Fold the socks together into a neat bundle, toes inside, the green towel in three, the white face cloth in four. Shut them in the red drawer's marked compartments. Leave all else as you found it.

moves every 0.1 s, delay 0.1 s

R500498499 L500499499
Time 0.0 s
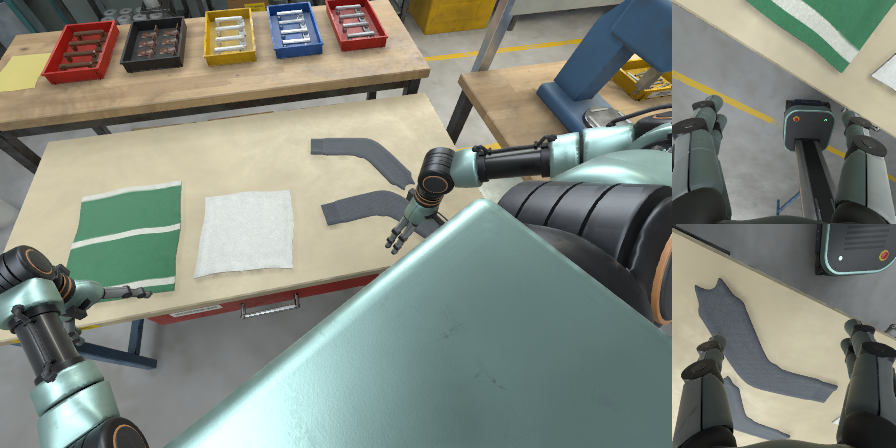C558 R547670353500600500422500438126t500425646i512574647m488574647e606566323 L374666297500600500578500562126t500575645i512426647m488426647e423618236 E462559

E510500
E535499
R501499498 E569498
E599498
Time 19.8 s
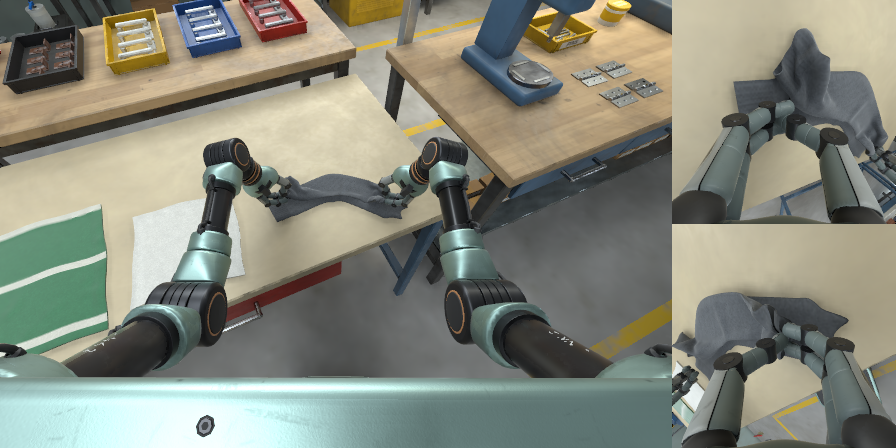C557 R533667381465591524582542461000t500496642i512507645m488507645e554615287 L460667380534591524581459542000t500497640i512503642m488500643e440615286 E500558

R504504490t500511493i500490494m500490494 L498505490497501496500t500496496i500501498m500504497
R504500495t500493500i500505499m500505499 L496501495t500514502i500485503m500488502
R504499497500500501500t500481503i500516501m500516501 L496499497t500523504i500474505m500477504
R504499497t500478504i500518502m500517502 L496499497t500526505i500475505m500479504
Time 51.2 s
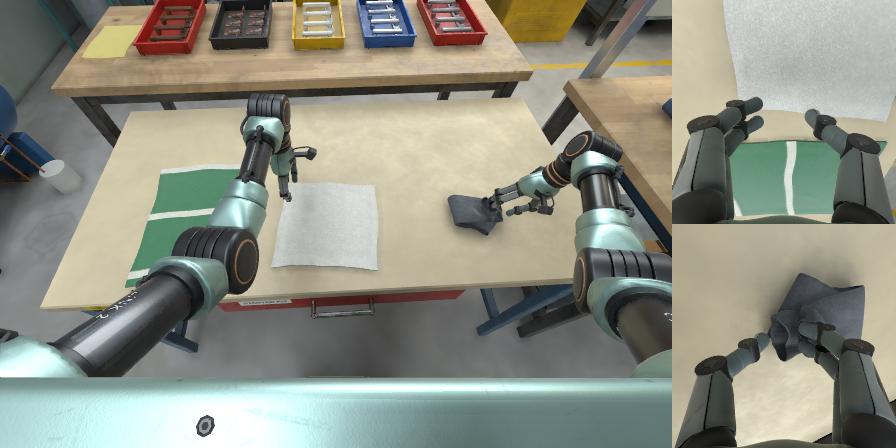C557 R610665370475597507404475512033t500475646i512524647m488524647e595598292 L466655381503600500500500400046t500532645i512469647m488469647e454600302 E500558

R506465498497502493500t500499500m500501500
R486463501497509498500t500493500i500507500m500507500
R461476504496519500500
R440491506495527500500i500505500
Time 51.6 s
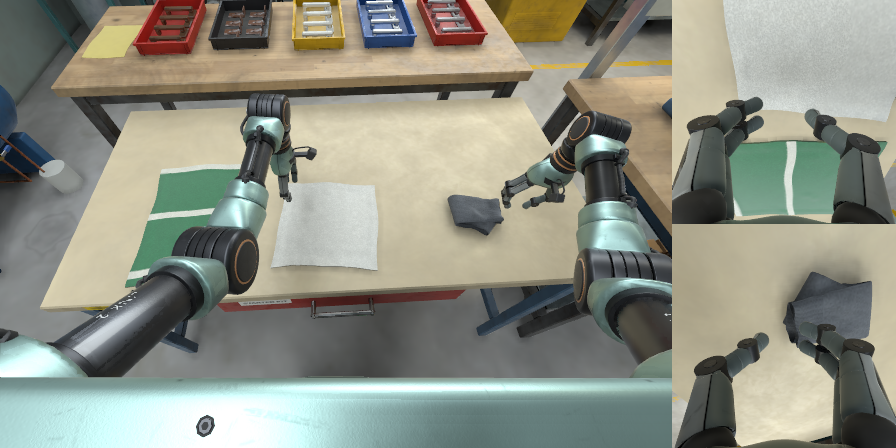C557 R613654370488599503402488518036t500473646i512526647m488526647e595598292 L466655381503600500500500400046t500532645i512469647m488469647e453600302 E500558

R432499508495531500500
R429502508496533499500
R430502508496533499500
R431503507496532499500
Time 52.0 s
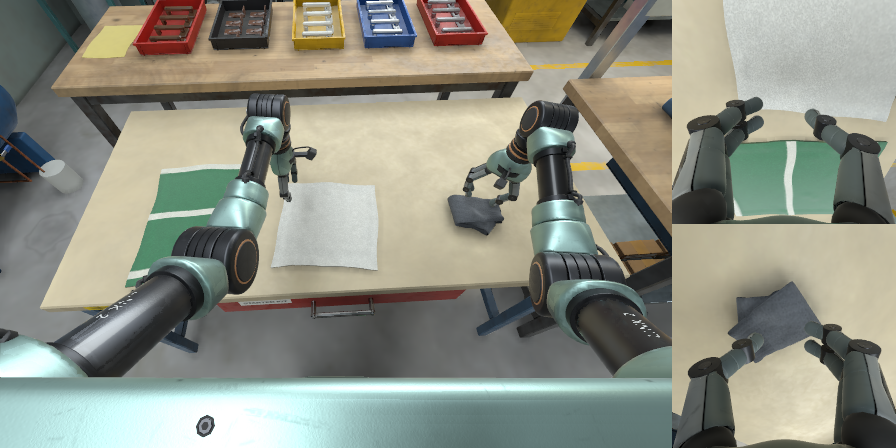C557 R587653373489599501418491557046t500468646i512531647m488531647e581605294 L466655381503600500500500400046t500532645i512469647m488469647e454600302 E500558

R432502508497532499500
R431503508497532498500
R431502508497532498500
R434502507498531499500
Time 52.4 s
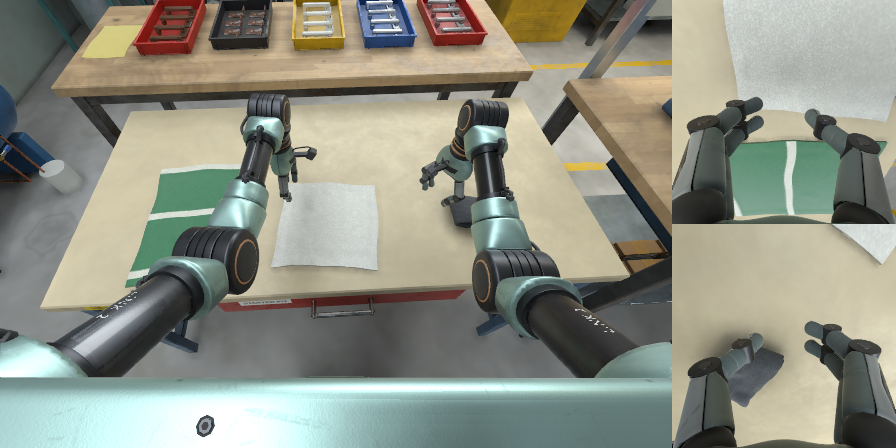C557 R559655377492600501452496587046t500468646i512531647m488531647e562607297 L466655381503600500500500400046t500532645i512469647m488469647e454600302 E500558

R441502506499528499500
R450502505499523499500
R461501504499518499500 L501498498
R477500502500512499500
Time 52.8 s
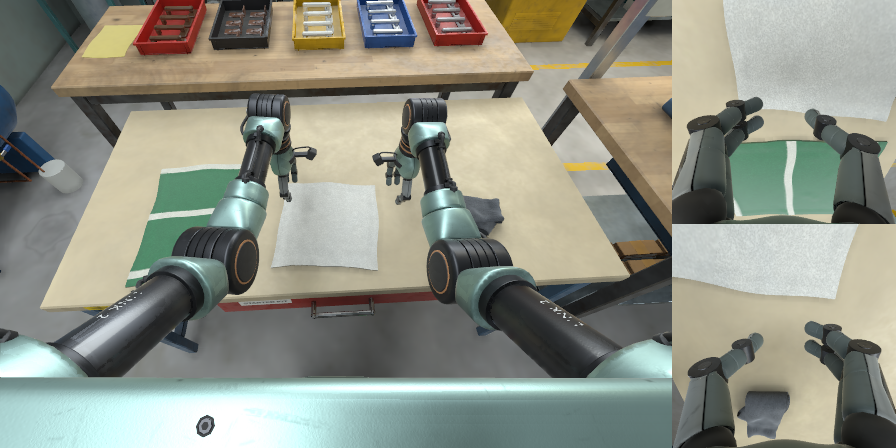C557 R535656380494600500489499599046t500468646i512531647m488531647e545603300 L466655381503600500500500400046t500532645i512469647m488469647e454600302 E500558

R490499500
hold
hold
hold
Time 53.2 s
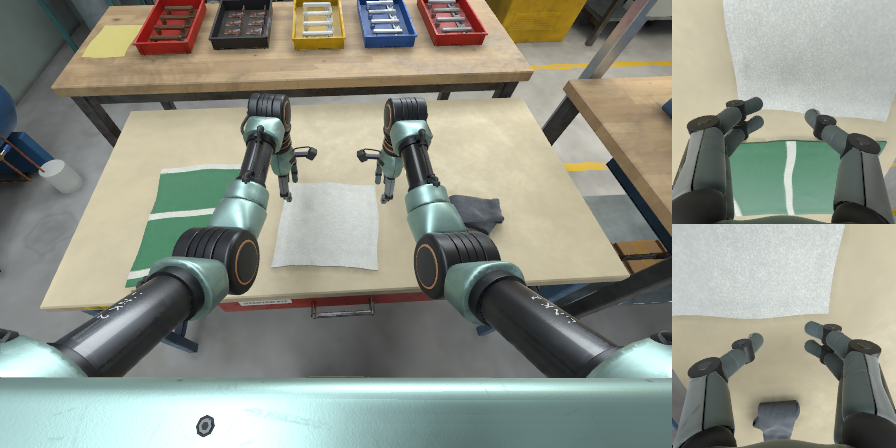C557 R529656380495600501500499600046t500468646i512531647m488531647e541601301 L466655381503600500500500400046t500532645i512469647m488469647e454600301 E500558

B501503501
B504510502
R499499499 B509519503
L497500500 B514530504
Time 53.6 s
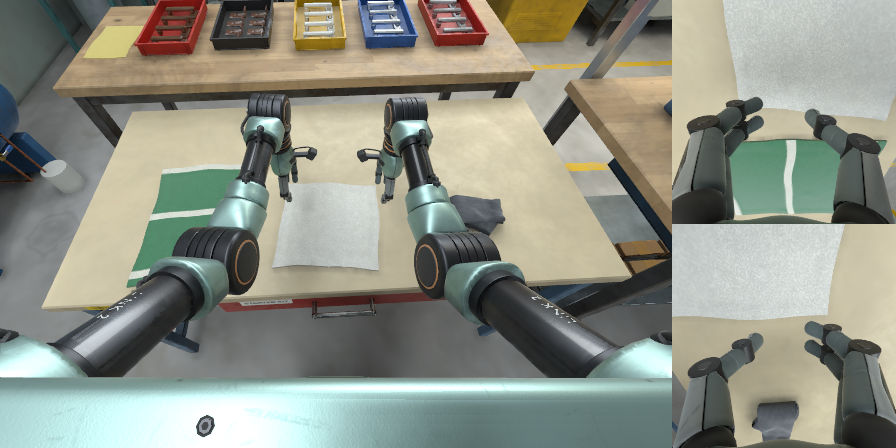C557 R528656381495600501500499600046t500468646i512531647m488531647e540601301 L466655381503600500500500400046t500532645i512469647m488469647e453600302 E500558

B518539505
B521547507
B524554508
B526559509
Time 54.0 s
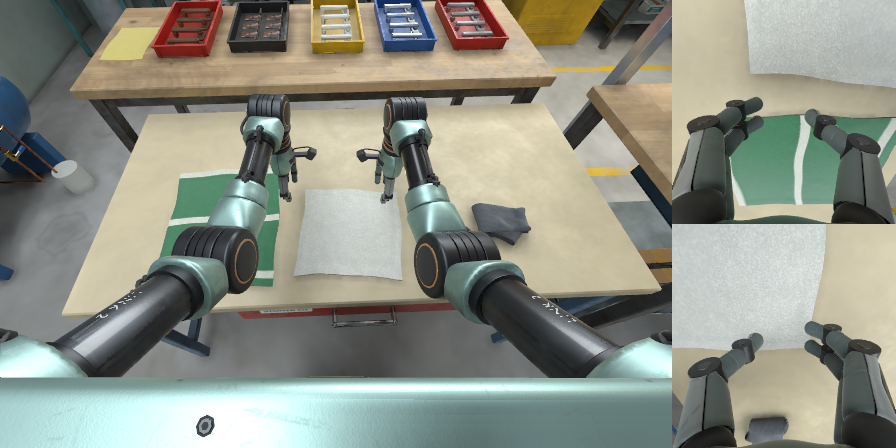C557 R528656381495600501500499600046t500468646i512531647m488531647e541601301 L466655381503600500500500400046t500532645i512469647m488469647e453600302 E500558

B528562509
B530565510
B530565509
B528564510
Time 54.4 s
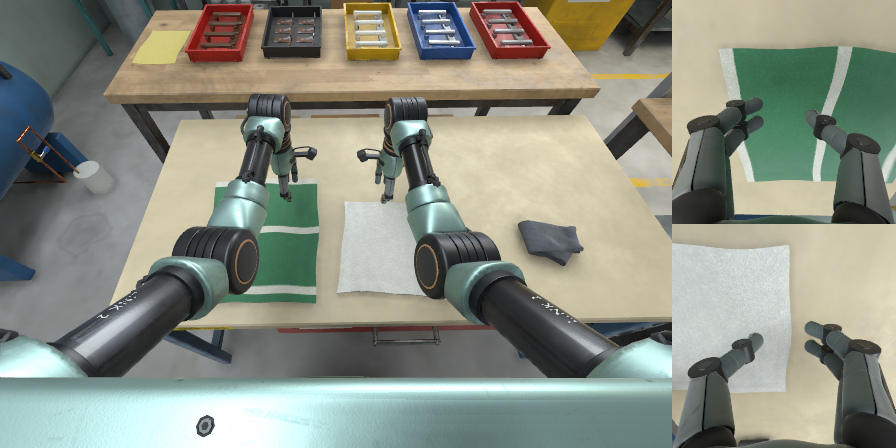C557 R528656381495600501500499600046t500468646i512531647m488531647e541601301 L466655381503600500500500400046t500532645i512469647m488469647e454600302 E500558

B527562509
B525557509
B523550507
B519542506
